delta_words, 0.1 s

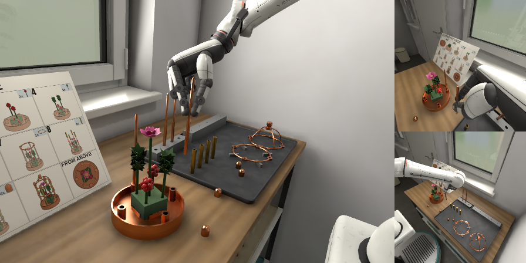R -4 201 666, 5 87 -49, -100 7 3, 0, tips 21 49 177, 24 70 177, 9 64 89, -14 61 80, -31 60 73. Base. Camera 412, 4 36 93, 99 -11 0

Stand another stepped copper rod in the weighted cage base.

R left 11 down 3 near 54 tipnear 1 ccw 3 tipright 1t505520494i502489496m500500500r500500499l501500500 B500500500
